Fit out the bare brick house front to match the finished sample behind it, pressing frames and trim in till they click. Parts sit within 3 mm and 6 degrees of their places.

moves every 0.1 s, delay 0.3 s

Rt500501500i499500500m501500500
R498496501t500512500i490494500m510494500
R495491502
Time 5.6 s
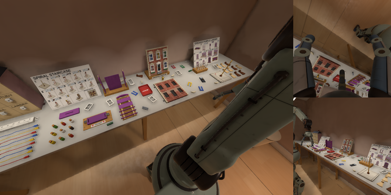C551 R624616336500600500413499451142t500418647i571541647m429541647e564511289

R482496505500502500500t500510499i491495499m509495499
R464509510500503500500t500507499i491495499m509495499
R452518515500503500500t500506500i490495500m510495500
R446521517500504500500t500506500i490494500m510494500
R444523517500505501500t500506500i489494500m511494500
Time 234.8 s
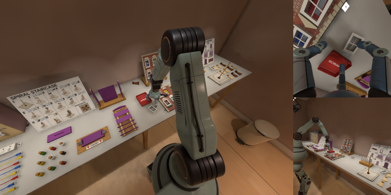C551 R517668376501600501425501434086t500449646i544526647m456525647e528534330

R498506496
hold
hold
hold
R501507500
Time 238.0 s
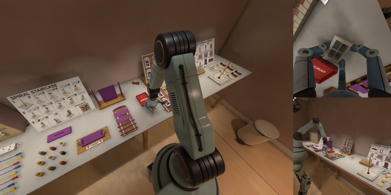C551 R513677367500600500428500430055t500456647i527516646m473516647e523536331

R532496518500543500500
R531498517500542500500
R532498517500543500500
R532498517500542500500
R532497517500542500500
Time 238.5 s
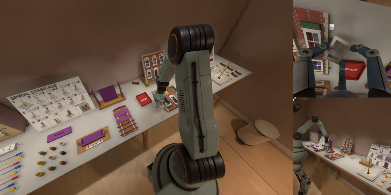C551 R529669375500600500400500495055t500456647i527516646m473516647e533532329

R532497517500542499500
R532498517499543499500
R532498517500543500500
R532498517500542500500
R532498516500542499500
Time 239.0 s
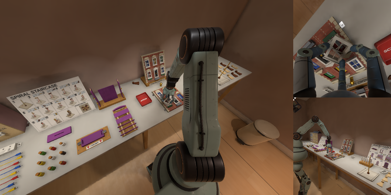C551 R547667384500600499428500570055t500456647i527516646m473516647e543534332

R531498517500542499500
R532497517500543500500
R532498517500543500500
R532498517500543499500
R532498517500542499500
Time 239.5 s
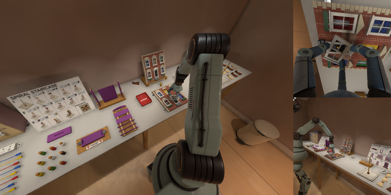C551 R565666394500600499502501600055t500456647i527516646m473516647e552539336

R532499517500541499500
R528507515500538500500
R523516512501532500500
R514519507501519499500
R505517503
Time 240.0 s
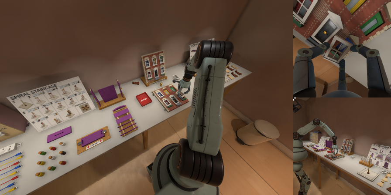C551 R582666403500600498573501568055t500456647i527516646m473516647e562546340

R500510501
R499504500500500500500
hold
hold
R499501500499500500500
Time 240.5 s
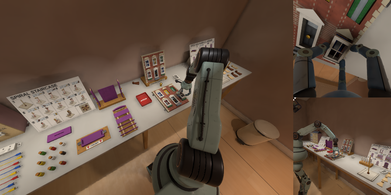C551 R587673406500600499587501549055t500456647i527516646m473516647e566554344

R498503501498500501500
R499507501
R500509500
R500508499
R500505500
R500503500
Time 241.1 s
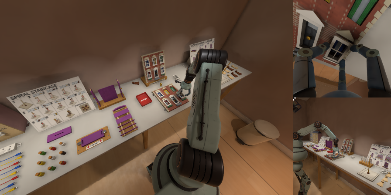C551 R587675406499600497587503548055t500456647i527516646m473516647e566556345

R500502500
hold
hold
R500501500t500501500i501500500m499500500
R500502500t500499500i499500500m500499500
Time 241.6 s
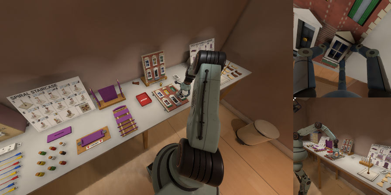C551 R587678406499600497587502549055t500456647i526516646m473516647e567557346

R500501500t500498500i502501500m498501500
R500500500t500496500i504502500m496502500
R500498500t500491500i515508501m485508500
R500495500t500491499i519510500m482510499
R500491500t500497499i513507500m488507500
R500488500t500504500i505503500m496502500
